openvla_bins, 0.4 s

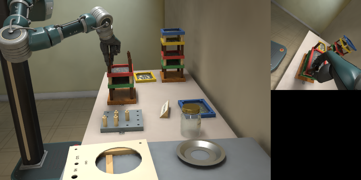R -118 -124 1182, 5 94 33, 17 -33 93, 10, tips 15 33 124, 24 57 125, 6 60 125, -10 43 56, -22 41 51. Base. Camera 469, -4 -94 -33

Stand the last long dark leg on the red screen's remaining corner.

127 110 123 128 128 128 64 128 123 128 128 134 128 128 132 128 128 127 133 128 127 132 128 128 128
